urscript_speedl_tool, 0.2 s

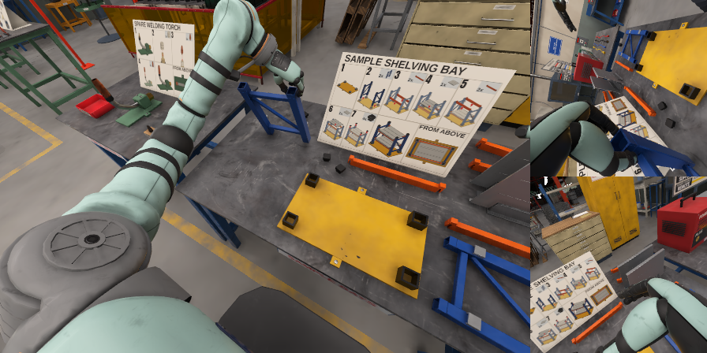R 292 170 154, -31 57 76, 93 34 13, 81, tips 13 -10 103, 18 89 104, 3 90 105. L 45 287 487, 22 90 37, -87 0 50, 10, tips 13 -23 105, 13 -54 105, 5 -38 53. Base. Head 32 43. Camera 1293, -9 80 60, 99 11 0

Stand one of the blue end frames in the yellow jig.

speedl(in_tool([-0.001, 0.002, -0.002, 0.00, 0.00, 0.00]), a=5) # right
rq_move(0) # right
set_thumb([0.000, 0.000, 0.000]) # right
set_index([0.000, 0.000, 0.000]) # right
set_middle([0.000, 0.000, 0.000]) # right
speedl(in_tool([-0.122, -0.001, 0.051, -0.01, -0.04, 0.01]), a=5) # left
rq_move(255) # left
set_thumb([0.000, 0.000, 0.000]) # left
set_index([0.000, 0.000, 0.000]) # left
set_middle([0.000, 0.000, 0.000]) # left
set_base([0.000, 0.000, 0.00])
set_head([0.00, 0.00])
